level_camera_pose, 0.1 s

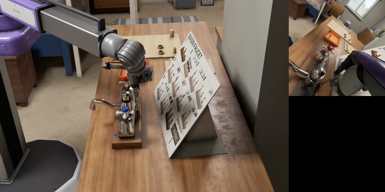R -52 680 1128, 1 100 2, 17 -2 99, 0, tips 15 34 122, 16 63 122, 7 33 70, -8 29 64, -18 31 56. Camera 824, -2 53 85, 100 4 0
R487670532501600502517498599000t500500500i500500500m500500500r500500500l500500500

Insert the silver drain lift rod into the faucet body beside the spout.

R487662532501600502517498599002t500497500i499503500r500500499l501500500
